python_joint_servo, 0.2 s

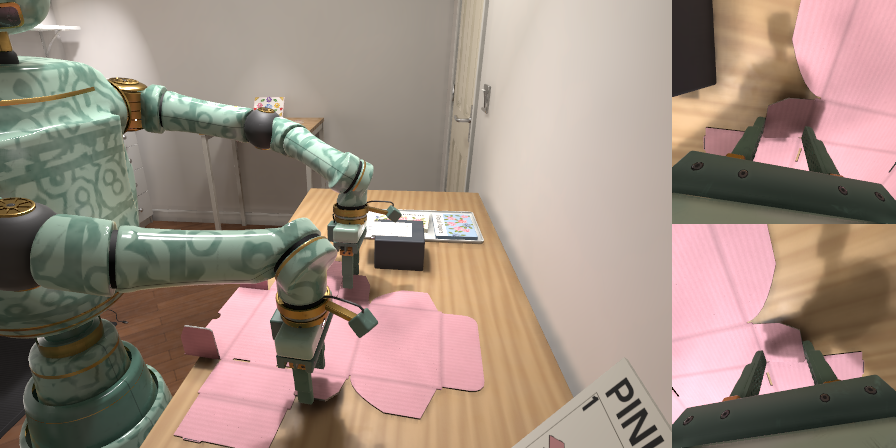R joints 85 12 -90 46 115 -92 59, 619 -121 34, 0 8 -100, 5 -100 -8, 52. L joints 85 22 -91 58 114 -90 66, 604 167 34, 1 -9 -100, 5 -99 9, 52. Torso joints 331. Base. Camera 790 -547 474, -26 88 -40, 96 28 -3
right.servo_j([1.483, 0.203, -1.567, 0.797, 2.001, -1.614, 1.027])
right.gripper.move(0.052)
left.servo_j([1.487, 0.387, -1.591, 1.021, 1.986, -1.577, 1.150])
left.gripper.move(0.052)
torso.move(0.331)
base.move(0.000, 0.000, 0.000)

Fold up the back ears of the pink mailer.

right.servo_j([1.491, 0.210, -1.553, 0.813, 2.017, -1.622, 1.031])
right.gripper.move(0.050)
left.servo_j([1.495, 0.395, -1.579, 1.036, 2.003, -1.584, 1.152])
left.gripper.move(0.050)
